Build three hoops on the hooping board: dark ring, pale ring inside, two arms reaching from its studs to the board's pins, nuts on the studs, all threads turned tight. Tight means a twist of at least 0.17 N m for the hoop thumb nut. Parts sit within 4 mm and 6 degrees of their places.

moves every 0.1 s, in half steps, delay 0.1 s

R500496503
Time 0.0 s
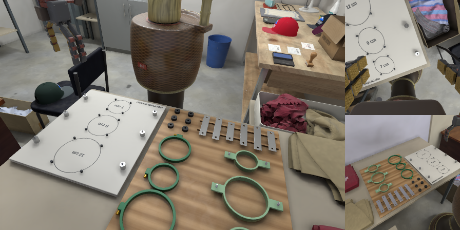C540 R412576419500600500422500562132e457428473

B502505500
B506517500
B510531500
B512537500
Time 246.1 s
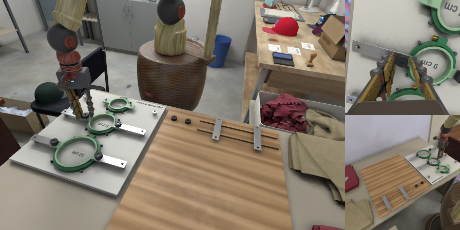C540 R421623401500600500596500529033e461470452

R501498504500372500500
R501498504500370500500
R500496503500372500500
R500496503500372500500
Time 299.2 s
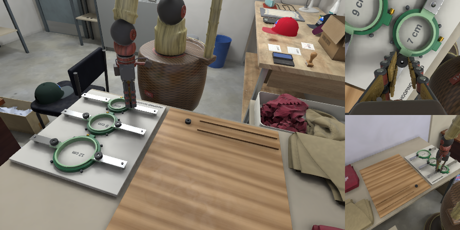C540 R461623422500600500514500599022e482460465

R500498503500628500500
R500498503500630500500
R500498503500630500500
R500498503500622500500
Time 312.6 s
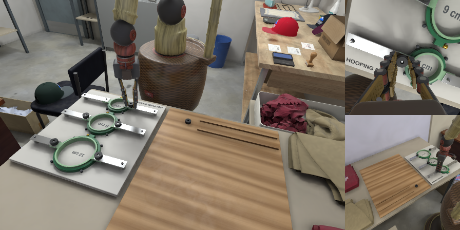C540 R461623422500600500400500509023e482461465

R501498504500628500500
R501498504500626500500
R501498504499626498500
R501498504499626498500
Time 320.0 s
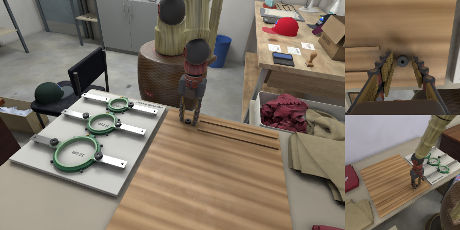C540 R521630405500600500405500531038e512467451

hold
R500498503498500501479
hold
hold
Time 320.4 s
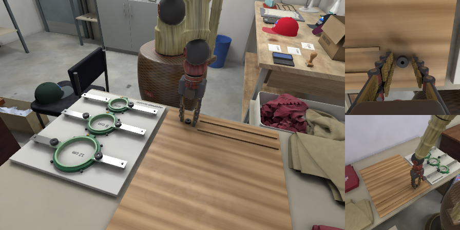C540 R521630405500600500405500531038e512467451

R500496503
hold
hold
hold
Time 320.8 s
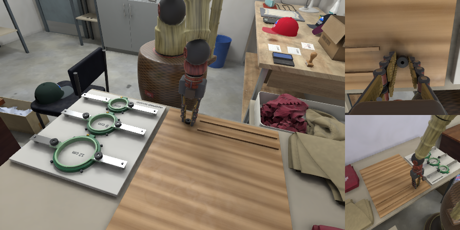C540 R521630405500600500405500531023e512467451

hold
R500494503
R500476503500500500494
R494454505500496500500
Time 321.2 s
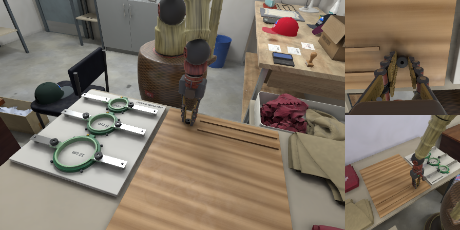C540 R521629405500600500405500531023e512466452

R468434511500474500500
R437428522500450500500
R407438532500428500500
R390452537501416502500
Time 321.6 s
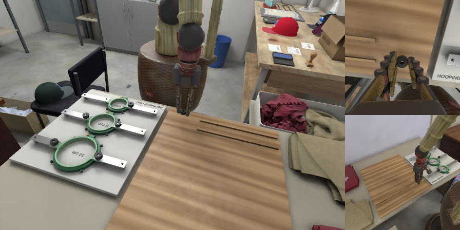C540 R510616408501600499400501502022e505458464

R383468540502408503500
R381476538501408504500
R381482538501406504500
R380486539501406504500
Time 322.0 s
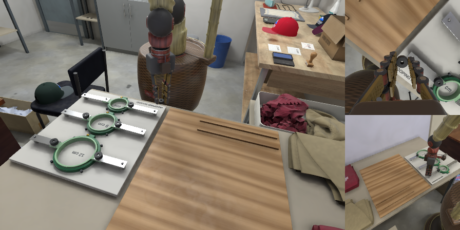C540 R484611416502600499424501435022e496454472

R380490539501406504500
R380494539501406504500
R383496540501406504500
R383500540501406504500
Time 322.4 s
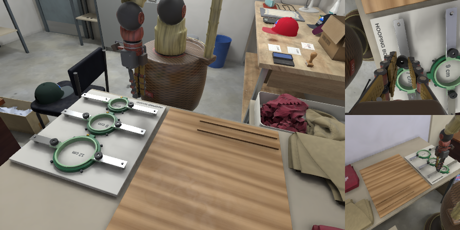C540 R461610423501600499478500402022e488454475

R380506539501406504500
R381512538501408504500
R393520537501416504500
R409528532501428504500
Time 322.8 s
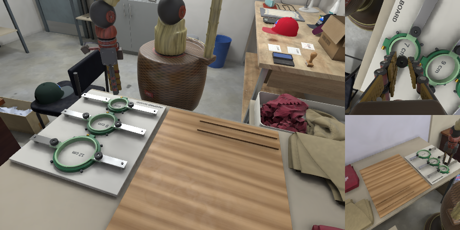C540 R439613430501600499537499407022e478456475

R441536521501452502500
R471538511501478502500
R492526503
R501510502500498503500
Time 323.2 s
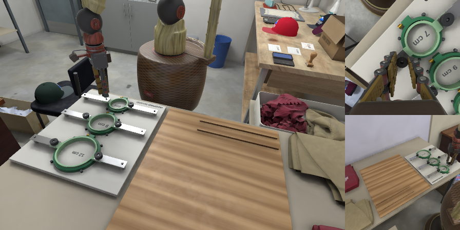C540 R433620431501600500551500414022e470461471

hold
hold
hold
R501500502
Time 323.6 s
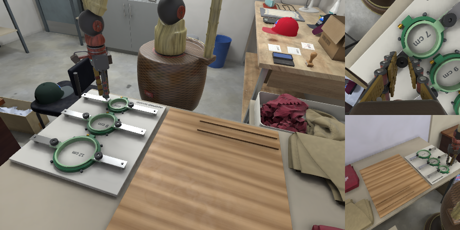C540 R433620431500600500552500414022e470461471

R503502500
R504504502
R501504502
R500504503
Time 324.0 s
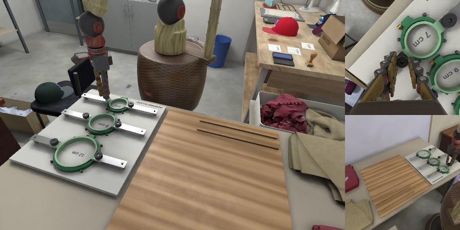C540 R434621431500600500552500414022e470461470

hold
hold
hold
R500498500
R499500498
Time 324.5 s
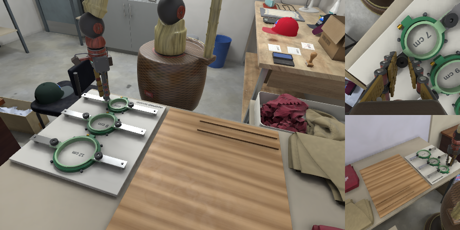C540 R433621431500600500552500414022e470461470

hold
R497500500
R498500501
hold
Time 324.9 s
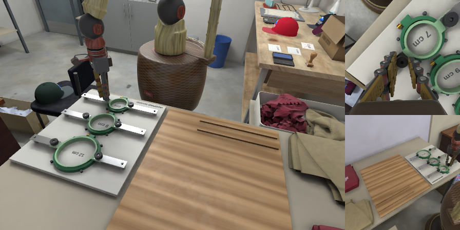C540 R433622431500600500552500414022e469462469

R501500502
R501500502500508500500
R500498503500550500500
R500498503499596498500
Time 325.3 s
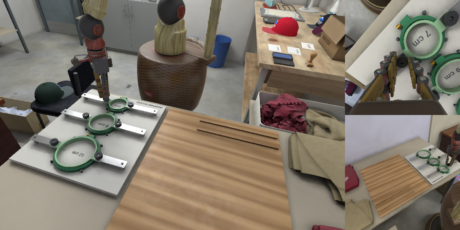C540 R433623431500600500541500409022e469462469

R500498503499624498500
R498498501500628500500
R498498501500628500500
R500498503500630500500
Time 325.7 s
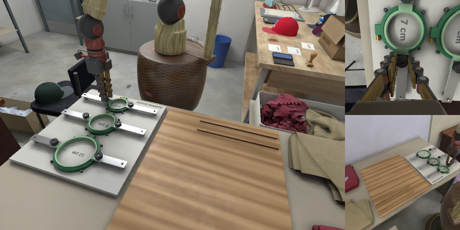C540 R433623431500600500457500410022e469462469

R500498503499630498500
R500498503500630500500
R500498503500630500500
R500498503500630500500
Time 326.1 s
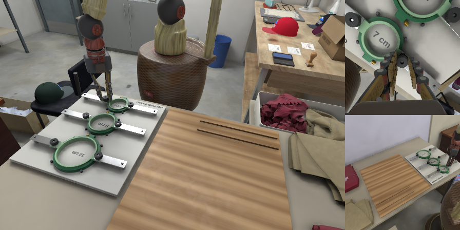C540 R433623431500600500403500477022e468462469

R500498503497630500500
R500498503498630501500
R502498503500628500500
R501498502499628498500
